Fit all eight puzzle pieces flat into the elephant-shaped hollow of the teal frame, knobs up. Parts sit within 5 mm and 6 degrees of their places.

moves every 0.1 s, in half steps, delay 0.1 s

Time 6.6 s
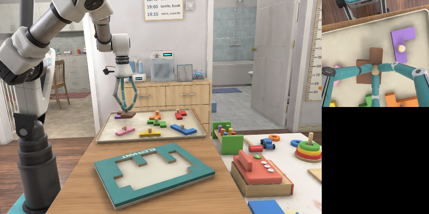C516 R457574515500600500559500581010t500489699i510506699m490506699e444465430

R556478394500430500500i483490493
R556492380498424501500t500512496e470550388
R550496374497422499500e462552390
R543498371497420499500e451550392
R538498370499420498500e445554396
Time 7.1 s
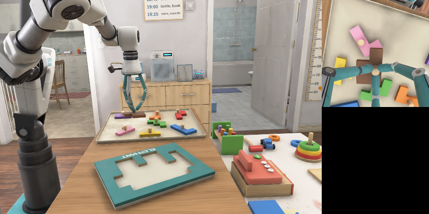C516 R469571490500600500507500600010t500489699i510506699m490507699e436477404

R530498367497420499500
R523496364497420499500
R515496362497422499500e427558413
R508496362499422498500e417558416
R498496360497420499500e415560424
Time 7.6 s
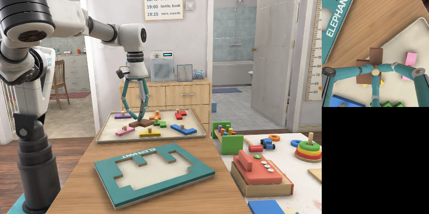C516 R476571458500600500447499585010t500489699i510506699m490506699e420490382

R490498363497420499500e412564431
R484498368497424499500e412564440
R479498376497428499500e415564449
R476498387497434499500e419556459
R473500398497440499500e428556468
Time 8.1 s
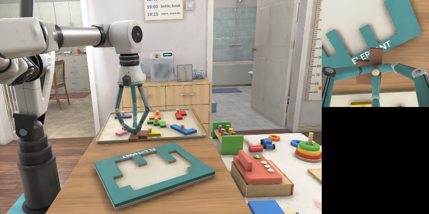C516 R473570427500600500409500540010t500489699i510506699m490506699e400504369

R472504412498448501500e435552475
R473510425498454501500
R478522446498466501500
R485534467497480499500
R492536486497490499500
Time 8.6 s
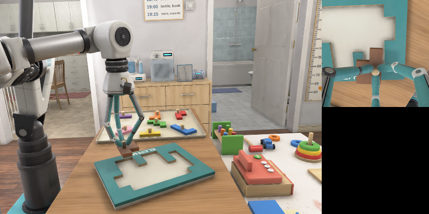C516 R468574409500600500400500505010t500489699i510506699m490507699e388514364

R496532498
R498518501
hold
hold
hold
